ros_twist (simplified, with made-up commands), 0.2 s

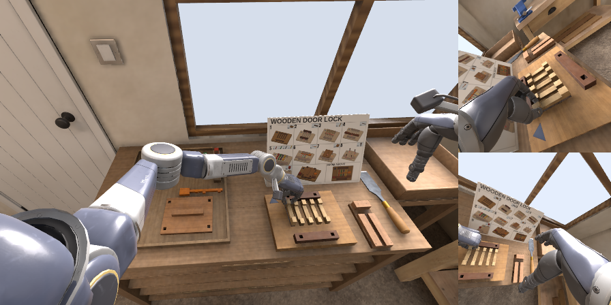R 530 -240 409, 0 0 -100, 100 0 0, 96, tips 15 -12 123, 21 106 124, 4 106 125, -13 107 122, -28 104 102. L 560 -52 66, -4 -6 -100, -42 91 -4, 3, tips 16 -33 125, 16 -58 126, 7 -45 63, -10 -43 56, -22 -41 51. Base. Head 20 45. Camera 111 26 729, 66 24 -71, 34 -94 0

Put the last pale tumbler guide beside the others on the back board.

right_twist: {linear: {x: 0.000, y: 0.000, z: 0.000}, angular: {x: 0.00, y: 0.00, z: 0.00}}
right_gripper: {position: 0.096}
right_thumb: {thumb_x: 0.000, thumb_y: 0.000, thumb_z: 0.000}
right_index: {index_x: 0.000, index_y: 0.000, index_z: 0.000}
right_middle: {middle_x: 0.000, middle_y: 0.000, middle_z: 0.000}
right_ring: {ring_x: 0.000, ring_y: 0.000, ring_z: 0.000}
right_little: {little_x: 0.000, little_y: 0.000, little_z: 0.000}
left_twist: {linear: {x: 0.004, y: -0.002, z: -0.028}, angular: {x: 0.09, y: -0.04, z: 0.09}}
left_gripper: {position: 0.000}
left_thumb: {thumb_x: 0.000, thumb_y: 0.000, thumb_z: 0.000}
left_index: {index_x: 0.000, index_y: 0.000, index_z: 0.000}
left_middle: {middle_x: 0.000, middle_y: 0.000, middle_z: 0.000}
left_ring: {ring_x: 0.000, ring_y: 0.000, ring_z: 0.000}
left_little: {little_x: 0.000, little_y: 0.000, little_z: 0.000}
cmd_vel: {linear: {x: 0.000, y: 0.000}, angular: {z: 0.00}}
head: {pan: 0.00, tilt: 0.00}
